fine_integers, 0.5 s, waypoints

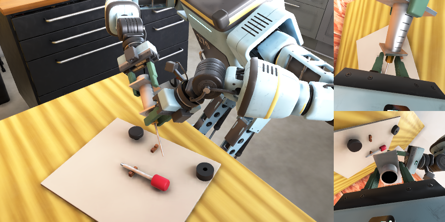R 461 246 175, 10 89 -45, -77 35 53, 52. L 472 339 128, 50 -41 -76, -86 -15 -48, 30. Base. Camera 668 898 648, -30 -71 -63, -92 39 -1
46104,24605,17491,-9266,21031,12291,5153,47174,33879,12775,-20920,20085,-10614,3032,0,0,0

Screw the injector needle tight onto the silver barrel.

46113,24578,17559,-8999,21151,12516,4161,47162,33872,12786,-20918,20084,-10615,1232,-20,-2,3
